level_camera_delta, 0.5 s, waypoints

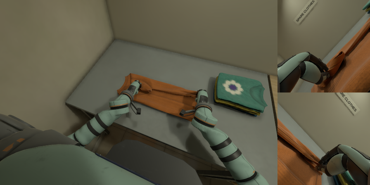R 287 565 321, 20 85 49, 32 -53 78, 0, tips 12 36 103, 17 47 105, 4 46 105. L -20 560 376, 20 85 49, -32 53 -78, 0, tips 13 -36 103, 18 -47 105, 4 -45 104. Base. Head 22 53. Camera 588, -3 85 53, 100 4 0

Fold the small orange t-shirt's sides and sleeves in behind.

R500500500500500500512t501490501i501505500m499506500 L500500500500500500511t500508501i499495501m500494502 B500500500
